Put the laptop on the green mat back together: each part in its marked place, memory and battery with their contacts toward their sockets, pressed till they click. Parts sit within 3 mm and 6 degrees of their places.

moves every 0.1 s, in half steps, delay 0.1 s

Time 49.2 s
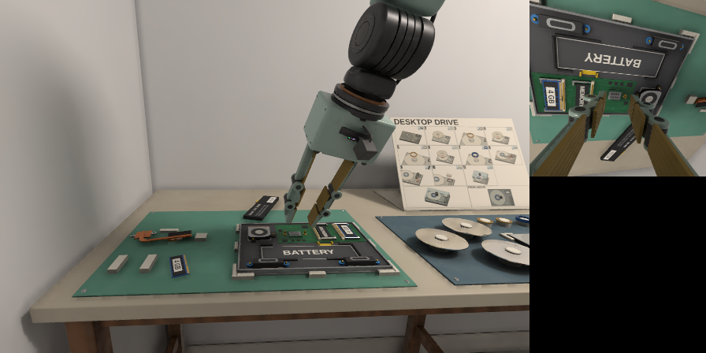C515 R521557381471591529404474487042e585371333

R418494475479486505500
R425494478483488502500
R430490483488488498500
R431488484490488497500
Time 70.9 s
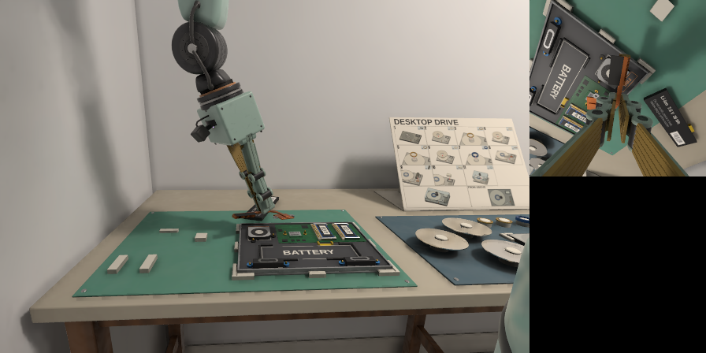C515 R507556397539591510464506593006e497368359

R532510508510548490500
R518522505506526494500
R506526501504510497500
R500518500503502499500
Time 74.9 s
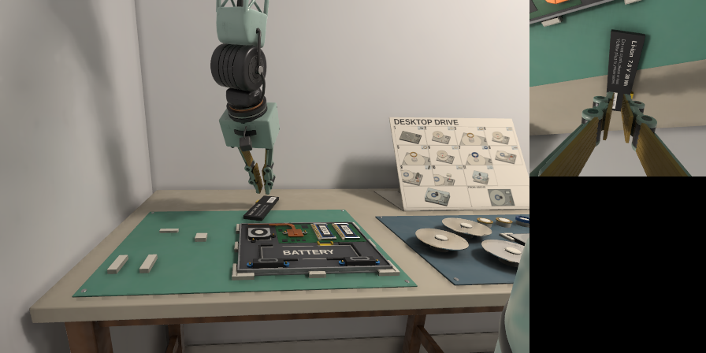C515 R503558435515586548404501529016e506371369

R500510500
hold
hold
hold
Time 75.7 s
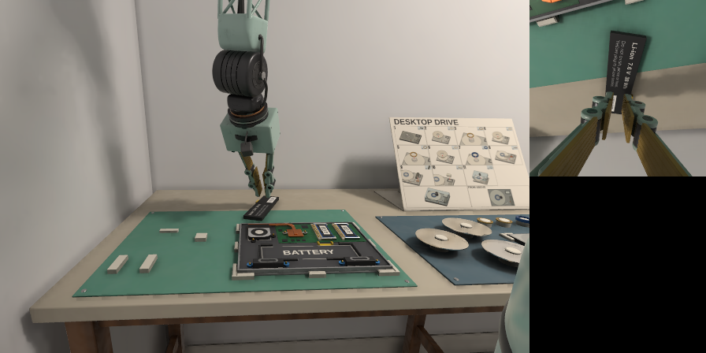C515 R503560435515586549404500529030e506372370

R500500500500500500534
hold
hold
hold
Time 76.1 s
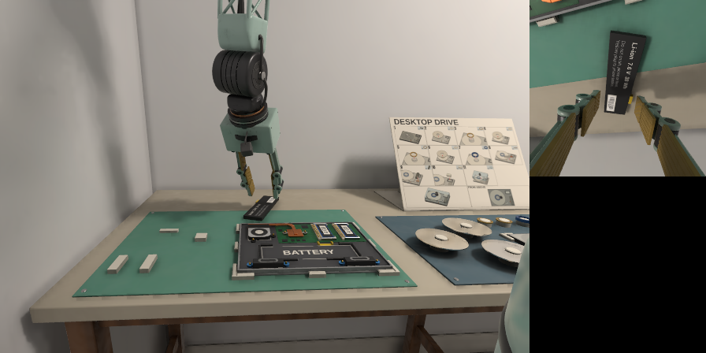C515 R503560435515586549404500529064e506372370

R500506500
R501518498499500502500
R501528498
R500530500
R499524502
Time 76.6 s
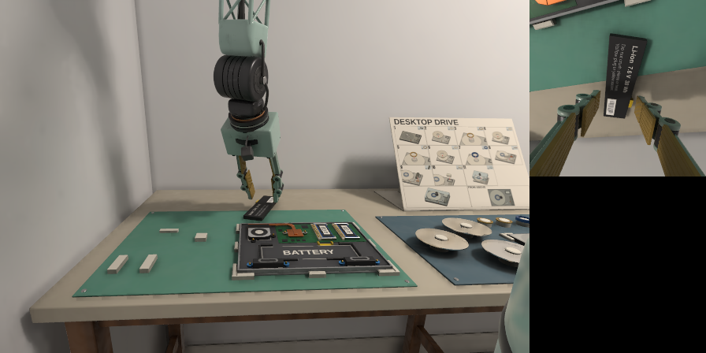C515 R504564435514586548404500529064e504376373

R500516500
R501510498
hold
hold
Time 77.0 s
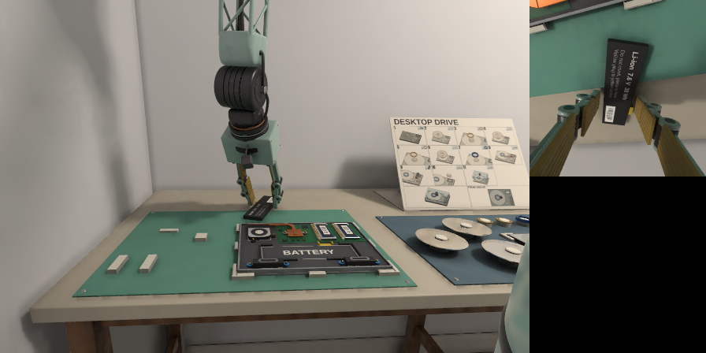C515 R504567435514586549404499529064e503378375

hold
R500500500500500500478
hold
hold
hold
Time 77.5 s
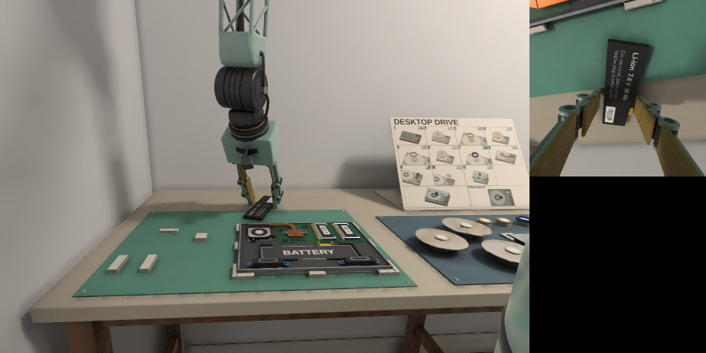C515 R504567435514586549404499529052e503378375

hold
hold
R500496500
R500490500
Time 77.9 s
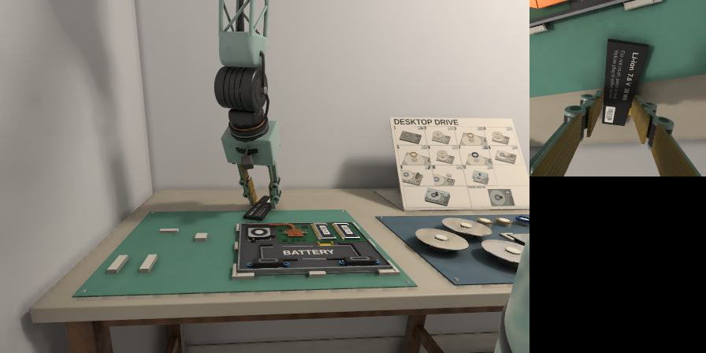C515 R504567435514586549404499529051e503378374

R502474496500502500500
R505456487500508500500
R512448465500518500500
R521456439501532498500
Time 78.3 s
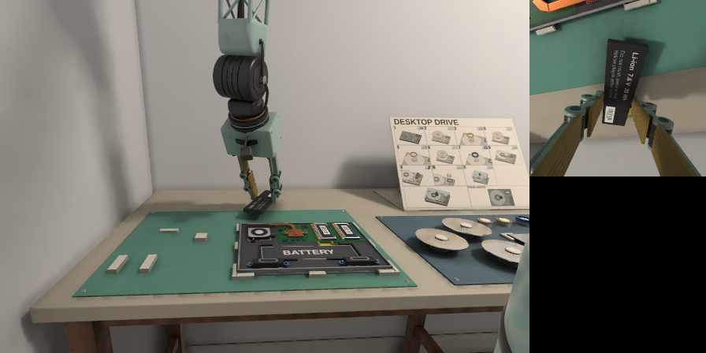C515 R505559431516586547406499535051e505371368

R528474417501546498500
R535492401500554496500
R538500394500558496500
R538502389497560496500
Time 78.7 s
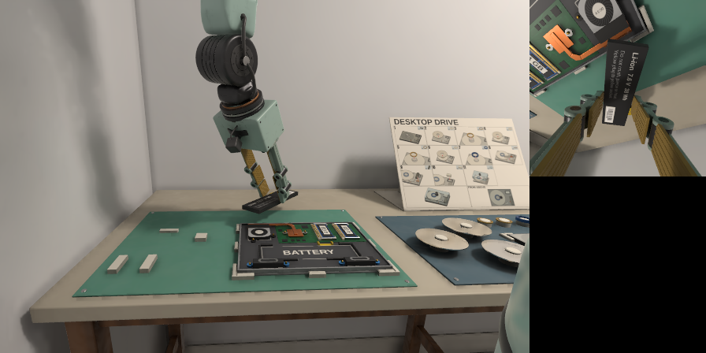C515 R511555412533586540425498566051e498367359

R538500389497562496500
R538502391496562498500
R538502391495560497500
R539502392495558497500
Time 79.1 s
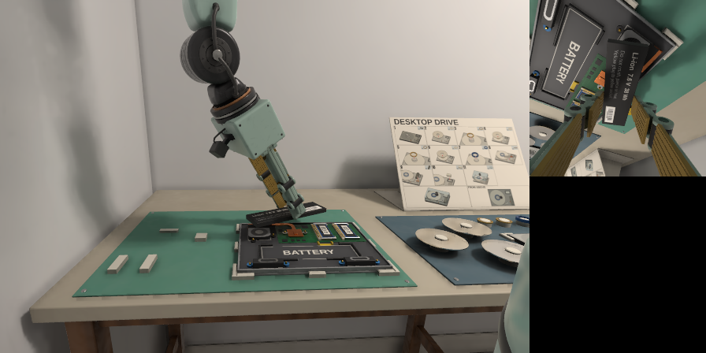C515 R519555388547585522460498592051e493367354

R534502402496554498500
R529506420496546498500
R521512443496532500500
R511520472496518500500
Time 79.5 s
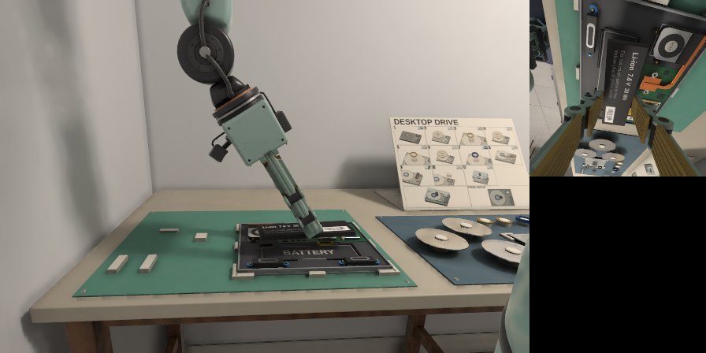C515 R525557371552585506491499600051e491368354

R504522488
R501520498498504499500
R500512500
hold
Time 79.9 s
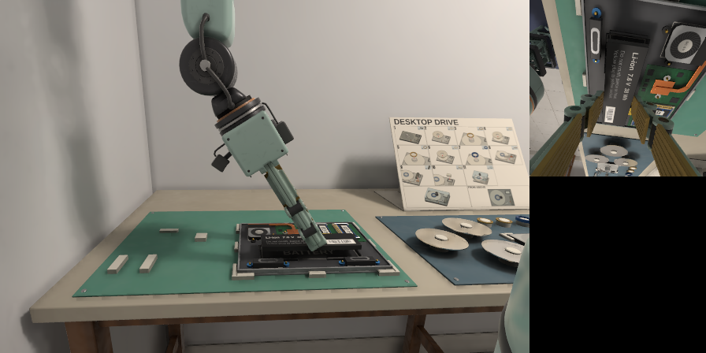C515 R525561370553585503495500600051e490372358

hold
hold
hold
R501502498
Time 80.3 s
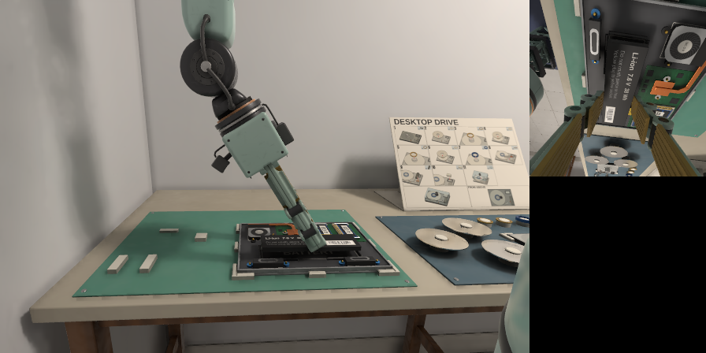C515 R525561370553585503495500600051e490371358

R501506498498498499500
R501510498
R500514500
R500514500
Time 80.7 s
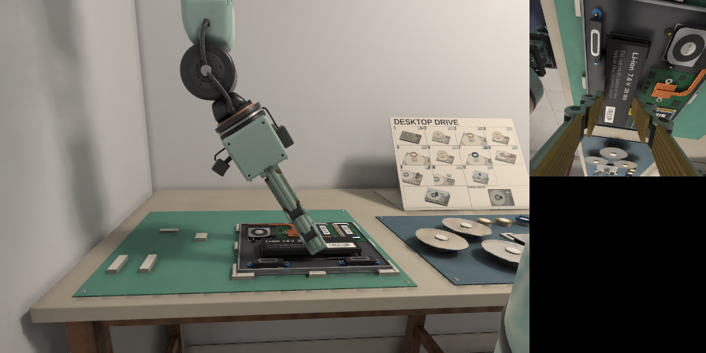C515 R526563370553585502494501600051e488374359

R500512500
hold
hold
hold
